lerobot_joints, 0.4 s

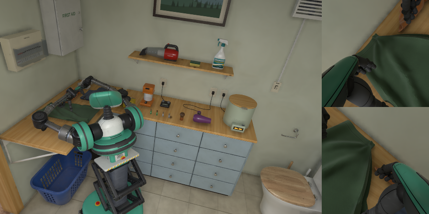R joints 113 16 -80 52 90 -68 -2, 716 -25 970, -1 0 -100, 77 63 0, 90, tips 15 -5 124, 21 99 125, 4 99 125, -13 100 122, -28 99 105. L joints 119 40 -86 103 66 -94 78, 594 130 968, 0 0 -100, -95 -32 0, 90, tips 15 6 125, 21 -99 126, 4 -99 125, -13 -100 122, -28 -99 105. Torso joints 138. Base. Camera -1049 586 2011, 62 -58 -52, -63 -77 10
{"right_j1.pos": 113.3, "right_j2.pos": 15.7, "right_j3.pos": -79.6, "right_j4.pos": 52.2, "right_j5.pos": 90.1, "right_j6.pos": -67.5, "right_j7.pos": -2.3, "right_grip.pos": 93, "right_thumb_x.pos": 14.9, "right_thumb_y.pos": -5.5, "right_thumb_z.pos": 124.3, "right_index_x.pos": 21.3, "right_index_y.pos": 99.1, "right_index_z.pos": 125.3, "right_middle_x.pos": 4.1, "right_middle_y.pos": 99.2, "right_middle_z.pos": 125.1, "right_ring_x.pos": -13.0, "right_ring_y.pos": 100.1, "right_ring_z.pos": 121.8, "right_little_x.pos": -27.5, "right_little_y.pos": 98.6, "right_little_z.pos": 105.3, "left_j1.pos": 119.4, "left_j2.pos": 40.0, "left_j3.pos": -86.3, "left_j4.pos": 102.6, "left_j5.pos": 66.1, "left_j6.pos": -93.8, "left_j7.pos": 78.4, "left_grip.pos": 94, "left_thumb_x.pos": 14.9, "left_thumb_y.pos": 5.7, "left_thumb_z.pos": 124.6, "left_index_x.pos": 21.4, "left_index_y.pos": -99.2, "left_index_z.pos": 125.9, "left_middle_x.pos": 4.1, "left_middle_y.pos": -99.2, "left_middle_z.pos": 125.5, "left_ring_x.pos": -12.9, "left_ring_y.pos": -100.1, "left_ring_z.pos": 121.9, "left_little_x.pos": -27.7, "left_little_y.pos": -99.3, "left_little_z.pos": 105.1, "t1.pos": 137.7, "forward.pos": 0.0, "left.pos": 0.0, "turn_left.pos": 0.0}

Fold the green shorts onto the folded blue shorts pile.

{"right_j1.pos": 112.2, "right_j2.pos": 15.5, "right_j3.pos": -79.5, "right_j4.pos": 52.5, "right_j5.pos": 89.7, "right_j6.pos": -66.2, "right_j7.pos": -2.8, "right_grip.pos": 94, "right_thumb_x.pos": 15.0, "right_thumb_y.pos": -5.8, "right_thumb_z.pos": 124.3, "right_index_x.pos": 21.3, "right_index_y.pos": 99.1, "right_index_z.pos": 125.4, "right_middle_x.pos": 3.7, "right_middle_y.pos": 99.7, "right_middle_z.pos": 125.1, "right_ring_x.pos": -12.9, "right_ring_y.pos": 100.3, "right_ring_z.pos": 121.8, "right_little_x.pos": -27.7, "right_little_y.pos": 99.6, "right_little_z.pos": 105.3, "left_j1.pos": 118.4, "left_j2.pos": 40.2, "left_j3.pos": -86.7, "left_j4.pos": 102.4, "left_j5.pos": 65.2, "left_j6.pos": -92.7, "left_j7.pos": 78.4, "left_grip.pos": 93, "left_thumb_x.pos": 14.8, "left_thumb_y.pos": 5.7, "left_thumb_z.pos": 124.7, "left_index_x.pos": 21.3, "left_index_y.pos": -98.3, "left_index_z.pos": 126.0, "left_middle_x.pos": 4.1, "left_middle_y.pos": -99.5, "left_middle_z.pos": 125.5, "left_ring_x.pos": -12.8, "left_ring_y.pos": -100.3, "left_ring_z.pos": 121.8, "left_little_x.pos": -27.8, "left_little_y.pos": -99.0, "left_little_z.pos": 105.6, "t1.pos": 137.8, "forward.pos": 0.0, "left.pos": 0.0, "turn_left.pos": 0.0}
